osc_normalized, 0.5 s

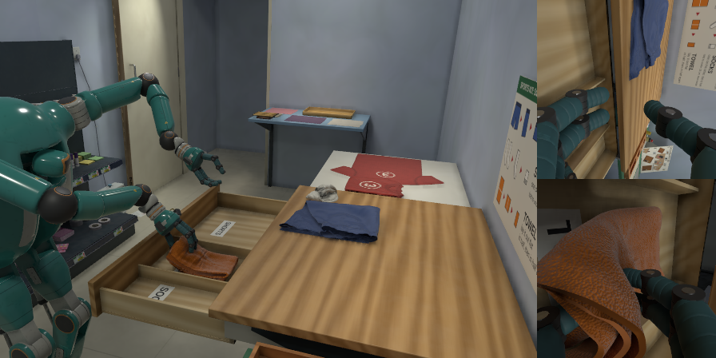R 567 99 804, 74 1 -68, 68 0 74, 4, tips 0 -19 144, 12 2 144, -12 2 144. L 569 320 977, 89 -15 -43, 42 -7 90, 32, tips 0 25 145, 12 -24 147, -12 -24 147. Base. Camera 1145 -1020 1476, -27 91 -33, 96 29 3

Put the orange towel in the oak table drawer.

[-0.029, 0.004, -0.036, -0.005, 0.086, 0.000, 1.00, 0.000, 0.000, 0.000, 0.000, 0.000, 0.000, 0.000, 0.000, 0.000, 0.000, 0.000, 0.000, 0.000, 0.000, 0.000, 0.49, 0.000, 0.000, 0.000, 0.000, 0.000, 0.000, 0.000, 0.000, 0.000, 0.000, 0.000, 0.000]
